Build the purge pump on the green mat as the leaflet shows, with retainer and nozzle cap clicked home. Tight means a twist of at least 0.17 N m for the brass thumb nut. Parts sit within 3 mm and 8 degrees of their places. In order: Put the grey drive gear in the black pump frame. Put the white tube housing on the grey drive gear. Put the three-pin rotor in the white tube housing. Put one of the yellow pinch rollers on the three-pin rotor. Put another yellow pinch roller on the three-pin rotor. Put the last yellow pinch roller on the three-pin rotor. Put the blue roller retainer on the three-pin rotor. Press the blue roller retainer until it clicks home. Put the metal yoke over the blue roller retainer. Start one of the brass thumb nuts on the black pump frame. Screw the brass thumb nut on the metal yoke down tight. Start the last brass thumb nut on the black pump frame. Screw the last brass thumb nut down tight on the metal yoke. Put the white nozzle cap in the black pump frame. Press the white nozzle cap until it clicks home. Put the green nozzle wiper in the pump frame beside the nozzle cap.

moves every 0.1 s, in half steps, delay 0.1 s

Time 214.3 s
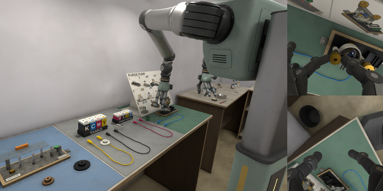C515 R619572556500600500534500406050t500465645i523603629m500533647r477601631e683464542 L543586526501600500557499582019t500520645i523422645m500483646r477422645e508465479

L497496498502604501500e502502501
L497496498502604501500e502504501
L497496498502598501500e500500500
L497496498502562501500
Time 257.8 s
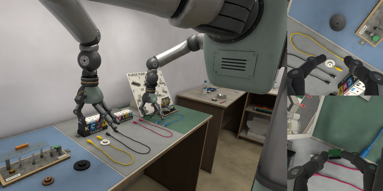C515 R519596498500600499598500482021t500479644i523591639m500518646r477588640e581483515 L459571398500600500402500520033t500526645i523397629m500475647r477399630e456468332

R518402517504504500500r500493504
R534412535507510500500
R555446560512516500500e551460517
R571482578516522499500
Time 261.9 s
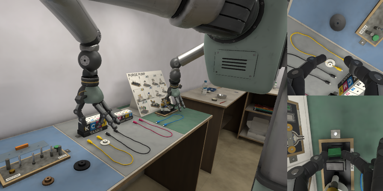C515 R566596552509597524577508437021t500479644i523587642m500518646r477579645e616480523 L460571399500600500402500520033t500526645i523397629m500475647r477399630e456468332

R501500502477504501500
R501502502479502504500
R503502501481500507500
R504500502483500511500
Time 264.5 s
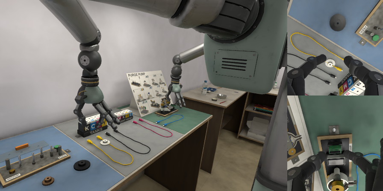C515 R566593553500600500576500435034t500473644i523591638m500524646r477588641e621480523 L460571399500600500402500520033t500526645i523397629m500475647r477399630e456468332

Ri500508493r500510492
Ri500505496r500512490
R501494497t500497500i500503497m500503500
R501480497t500494500m500506500r500507494
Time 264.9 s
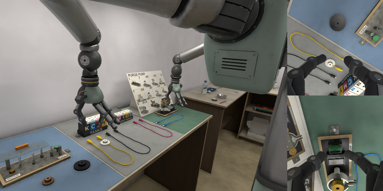C515 R566593554500600500576500436035t500473644i523599632m500525646r477596635e621480523 L460571399500600500402500520033t500526645i523397629m500475647r477399630e456468332

R501462497t500491500m500509500
R502436499t500489500i500504497m500510500r500503498
R507416496r500504496
R518402484i500502498r500503497
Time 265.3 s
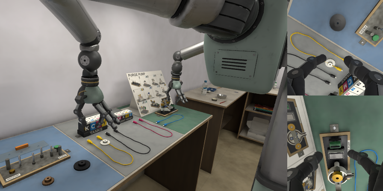C515 R566583554500600500576500435053t500464645i523601630m500535646r477600631e626475523 L460571399500600500402500520033t500526645i523397629m500475647r477399630e456468332

R530404473r500502498
R541418464
R546440461
R539460468e540488489
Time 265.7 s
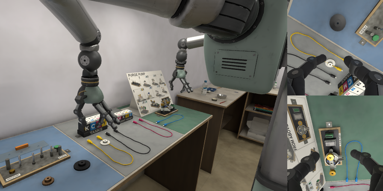C515 R571565549499600500576501435059t500460644i523602629m500537646r477602629e636470521 L460571399500600500402500520033t500526645i523397629m500475647r477399630e456468332

R527476478
R511488488
hold
R501500497
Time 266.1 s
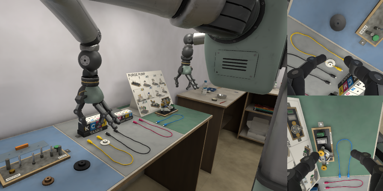C515 R577559544499600500576500435059t500460644i523602629m500537646r477602629e644469519 L460571399500600500402500520033t500526645i523397629m500475647r477399630e456468333

hold
hold
hold
hold
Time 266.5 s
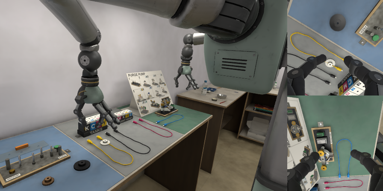C515 R577560544500600500576500435060t500460644i523602629m500537646r477602629e643469519 L460571399500600500402500520033t500526645i523397629m500475647r477399630e456468333

hold
hold
hold
hold
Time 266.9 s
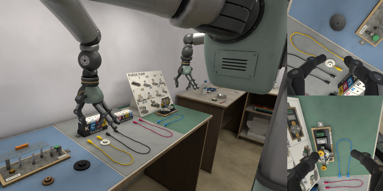C515 R577560544500600500576500435060t500460644i523602629m500537646r477602629e643469519 L460571399500600500402500520033t500526645i523397629m500475647r477399630e456468332

hold
hold
hold
hold
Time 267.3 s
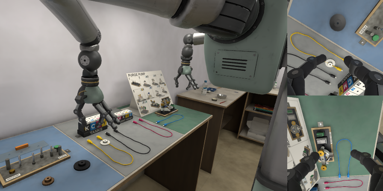C515 R577560544500600500576500435060t500460644i523602629m500537646r477602629e643469519 L460571399500600500402500520033t500526645i523397629m500475647r477399630e456468332

done
